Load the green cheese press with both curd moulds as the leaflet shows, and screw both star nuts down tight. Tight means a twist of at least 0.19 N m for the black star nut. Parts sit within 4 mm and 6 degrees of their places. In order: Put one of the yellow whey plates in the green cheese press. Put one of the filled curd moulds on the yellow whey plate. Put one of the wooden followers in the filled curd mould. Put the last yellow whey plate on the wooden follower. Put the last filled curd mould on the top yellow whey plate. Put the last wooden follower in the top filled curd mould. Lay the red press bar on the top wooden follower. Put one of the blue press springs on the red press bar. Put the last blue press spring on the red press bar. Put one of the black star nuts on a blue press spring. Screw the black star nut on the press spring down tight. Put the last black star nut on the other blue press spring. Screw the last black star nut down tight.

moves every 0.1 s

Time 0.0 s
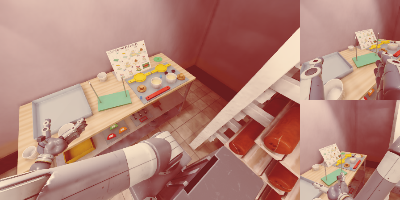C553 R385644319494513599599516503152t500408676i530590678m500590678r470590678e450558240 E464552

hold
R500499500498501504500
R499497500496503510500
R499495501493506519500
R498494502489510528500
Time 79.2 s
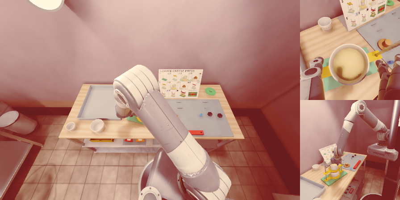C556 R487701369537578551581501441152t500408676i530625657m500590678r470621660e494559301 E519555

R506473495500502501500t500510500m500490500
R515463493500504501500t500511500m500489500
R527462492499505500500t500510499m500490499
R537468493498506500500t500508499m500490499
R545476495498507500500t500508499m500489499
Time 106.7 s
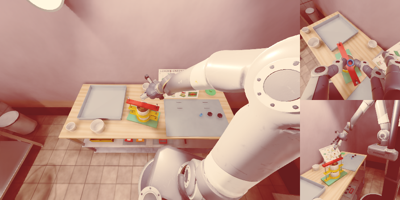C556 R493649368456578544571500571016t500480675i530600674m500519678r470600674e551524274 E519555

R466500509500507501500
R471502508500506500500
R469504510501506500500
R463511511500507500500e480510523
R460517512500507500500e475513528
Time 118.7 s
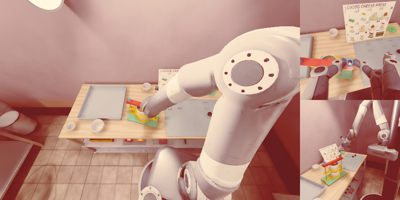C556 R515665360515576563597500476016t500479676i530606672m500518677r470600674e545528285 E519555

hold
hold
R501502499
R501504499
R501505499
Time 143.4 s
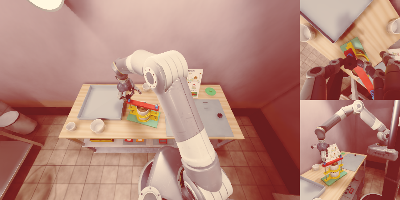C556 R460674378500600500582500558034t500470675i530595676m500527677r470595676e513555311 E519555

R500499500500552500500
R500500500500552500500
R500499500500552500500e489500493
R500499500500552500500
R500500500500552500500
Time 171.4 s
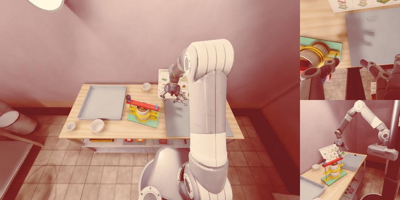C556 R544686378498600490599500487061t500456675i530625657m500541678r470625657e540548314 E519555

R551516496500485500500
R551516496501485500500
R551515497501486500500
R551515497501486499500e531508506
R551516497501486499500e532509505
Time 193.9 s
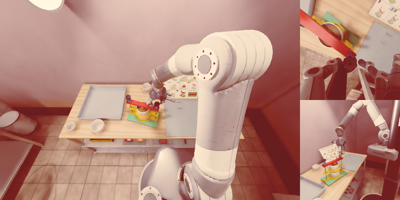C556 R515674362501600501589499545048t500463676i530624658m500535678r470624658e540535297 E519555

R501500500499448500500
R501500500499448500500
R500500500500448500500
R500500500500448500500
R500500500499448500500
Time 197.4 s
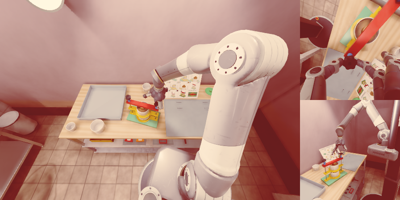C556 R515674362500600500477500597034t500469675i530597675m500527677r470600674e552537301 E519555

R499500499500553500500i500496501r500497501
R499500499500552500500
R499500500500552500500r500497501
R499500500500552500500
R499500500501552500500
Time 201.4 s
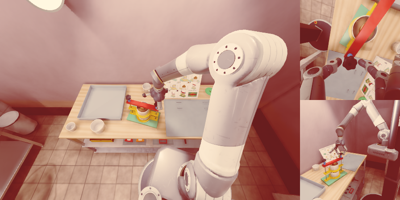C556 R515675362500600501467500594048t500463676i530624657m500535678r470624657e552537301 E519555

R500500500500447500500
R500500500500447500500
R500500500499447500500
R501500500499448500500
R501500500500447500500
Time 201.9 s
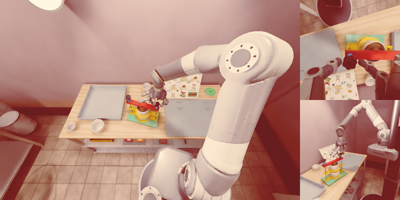C556 R515675362500600500402500522048t500463676i530624657m500535678r470624657e560540304 E519555

R500500500500447500500
R499500500500447500500
R500500500500447500500
R501500500500449499500t500504501m500495500
R500500500500459500500t500511501m500488500
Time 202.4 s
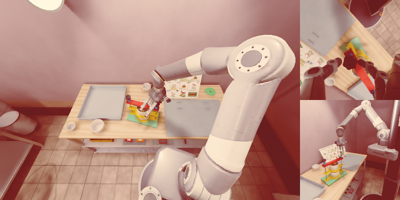C556 R515675362500600500429500430045t500465676i530624657m500533678r470624657e568543307 E519555

R499500500500470500500t500505499i500499501m500491498r500498501
R500500500500482500500t500503500i500500499m500497500r500501500
R500500500500492500500t500507498i500499501m500489497r500499501
R500500500500499500500t500517495i500496503m500476492r500496504
R500500500500505500500t500524491i500494505m500464485r500493506
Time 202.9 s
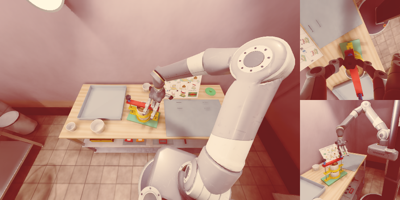C556 R515675362500600500446500416035t500469676i530620661m500528678r470622659e570545307 E519555

R500500500500515500500i500491507r500492506e499499499
R500499500500525500500t500524492i500492506m500465485r500492506
R500499500500538500500t500523492i500492506r500492506
R500499499500548500500i500492505r500492505
R500499499500552500500i500492505r500492505
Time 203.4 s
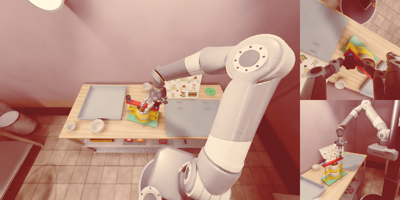C556 R515675362500600500405500467034t500470676i530608670m500527678r470609669e566542306 E519555

R500500499500553500500r500492505
R499499499500554500500i500494503r500492505
R499499499500554500500r500492505
R499499499500553500500i500495502r500494503
R499500499500553500500i500495502
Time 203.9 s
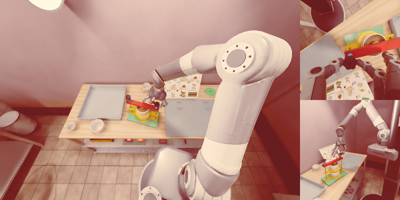C556 R515675362500600500423500564034t500470676i530600674m500527678r470598675e557539303 E519555

R499499499500553500500i500495502r500498501e486496496
R499499500500553499500i500496502r500497501
R499500500500553500500
R499499500501553500500
R499499500500552500500
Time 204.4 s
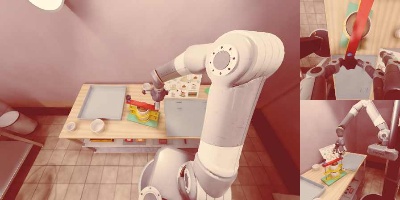C556 R515675362500600500515500599034t500470676i530595676m500528678r470595676e549536300 E519555

R499500500500552500500
R499499500500553500500
R499499500500553500500
R499500500500553500500
R499499501501553500500e489499496
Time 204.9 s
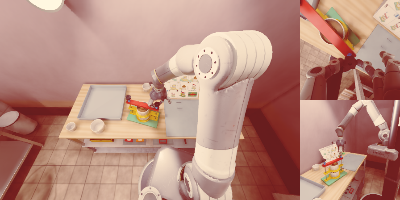C556 R515675362500600500592500539034t500470676i530595676m500528678r470595676e541535298 E519555

R499499501501553500500
R499500501500553500500
R499500501500553500500
R500499501500553500500
R500499501500553500500
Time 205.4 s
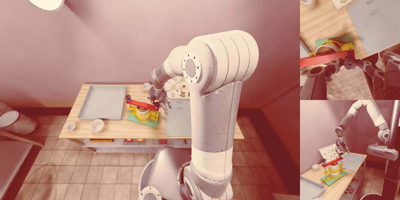C556 R515675362500600500582500442034t500470676i530595676m500528678r470595676e534535296 E519555

R500500501500551500500
R500500500501542500500
R500499500501531500500
R500499500500518500500
R500500500500508500500
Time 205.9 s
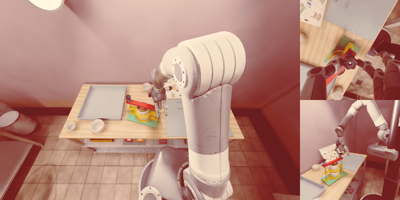C556 R515675362500600500535500406034t500470676i530595676m500528678r470595676e528535294 E519555

R500499500500503500500
R500499500
hold
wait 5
R500499500500501500500t500512497m500481494
Rt500501500m500499500
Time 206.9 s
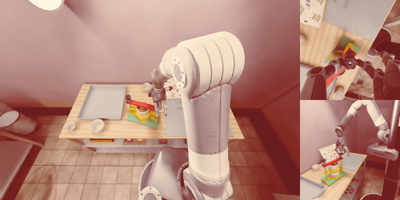C556 R515675362500600500533500405034t500470676i530595676m500528678r470595676e528535294 E519555

R500499500501498500500t500499500m500501500
R500499500501494500500t500497500m500502500
R500500500500485500500t500496500m500502500
R500500500500475500500t500494500i500508496m500504500r500509496
R501500500500463500500t500496500i500517491m500505500r500517491
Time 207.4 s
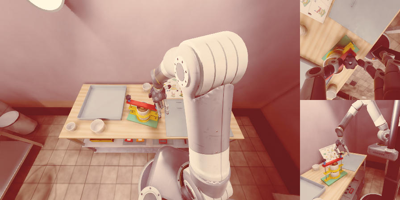C556 R515675362500600500548500412042t500467676i530595676m500532679r470595676e530535294 E519555

R501500499499454500500i500523486m500504499r500517490
R500500499499450500500i500516489m500501500r500516489e517500505
R500500500500449500500i500512490r500514489
R500500500500449500500i500508493m500499500r500511491
R500500500500450500500i500507495r500507494
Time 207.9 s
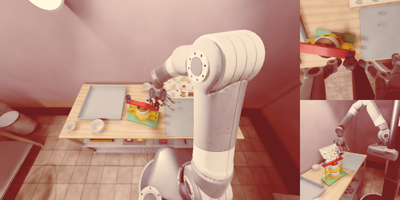C556 R515675362501600500600499493048t500463676i530621660m500535678r470621660e537535296 E519555

R500500500500450500500r500504497
R500500500499450500500
R501500500499450500500
R501500500500449500500
R500500499500449500500
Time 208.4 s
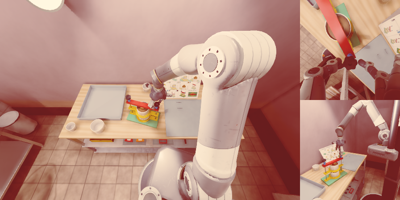C556 R515675362501600501562499578048t500463676i530625657m500535678r470625657e544536298 E519555

R500499499500450500500
R500499500499450500500
R500500501499450500500e518504507
R500500500499450500500
R501500500500450500500
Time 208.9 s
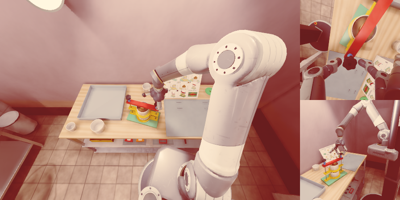C556 R515675362501600500470500595048t500463676i530624657m500535678r470625657e552537301 E519555

R500500500500449500500
R500500499499449500500
R500500500499450500500
R500500501500450500500
R500500500500450500500
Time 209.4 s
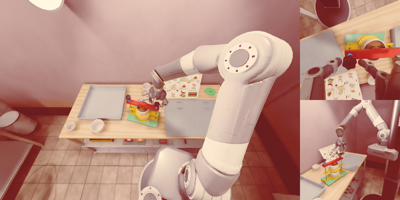C556 R515675362500600500407500538048t500463676i530624657m500535678r470625657e560540304 E519555

R500500499500450500500
R500500500500449500500
R500500500500449500500
R500500500500450500500
R500500500500451500500t500505500m500496500e516509507
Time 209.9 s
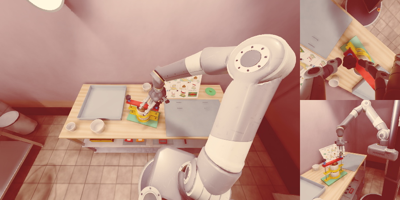C556 R515675362500600501423500436048t500463676i530624657m500535678r470625657e568543306 E519555

R500500500500460500500t500508500m500492500
R500500500500470500500t500506499i500498502m500491498r500498502
R500500500500482499500t500501500i500500499m500497500r500500499
R500500500500492499500t500506498i500499501m500491497r500499501
R500500500500499500500t500515495i500497503m500479493r500496503
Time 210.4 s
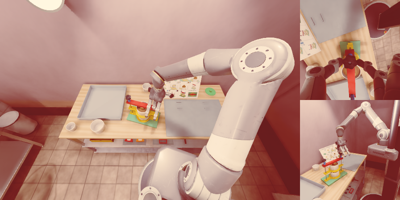C556 R515675362501600501462501408038t500468676i530623659m500530678r470623658e572546308 E519555

R500500500500505500500t500518495i500494505m500475492r500494505
R500500500500515500500t500511497i500490508m500484496r500491507
R500500500500526500500t500510498m500486496r500492506
R500500499500538500500t500511497i500492506m500484495r500492506
R500500499500548500500t500513496m500480493r500492505
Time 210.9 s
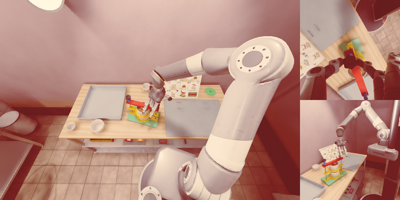C556 R515675362501600500431501428035t500469676i530612667m500528678r470612667e569544307 E519555

R500500499500552500500t500516495i500496502m500477492r500492505
R500500499500552500500t500518494i500498501m500474490r500494504
R500500499500552500500t500520493m500471489r500493504e488494495
R500500499500552500500t500523492i500495503m500468487
R499500499500553501500r500497501
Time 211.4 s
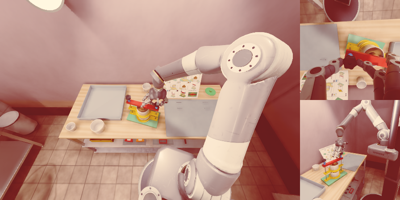C556 R515675362501600500402501519034t500470675i530608670m500528677r470602674e561540304 E519555

R499500499501552500500t500522492i500495503r500498501
R499500499500552500500i500496502r500497501
R499500499500552500500
R498500499500552500500
R498500499500552500500i500497501r500496501
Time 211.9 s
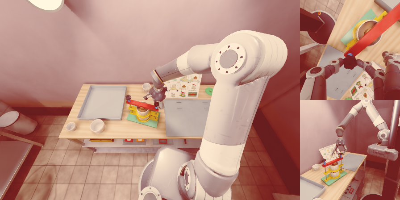C556 R515675362501600500464500593034t500470675i530601674m500527677r470598675e552537302 E519555

R498500499501552500500
R498500499501553500500i500497501
R498500500500553501500i500496501
R498500500500552501500e490498497
R498500500500552500500
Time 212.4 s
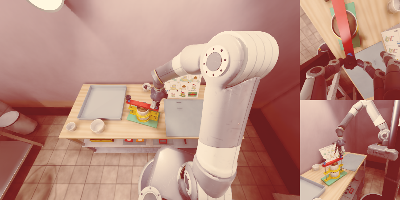C556 R515675362500600500551500586034t500470675i530596676m500528677r470594676e545536299 E519555

R498500500500552500500
R498500501501552500500
R498500501501552500500
R498500501500552500500
R499500501500551500500
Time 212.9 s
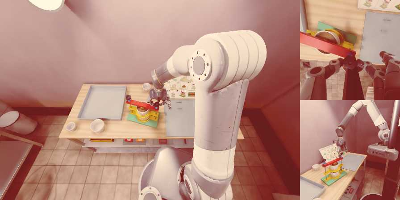C556 R515675362500600500600500493034t500470675i530595676m500528677r470594676e537535297 E519555

R499500501500546500500
R499500501500541500500
R499500501500534500500
R499500501501528500500e495500498
R500500501501523500500
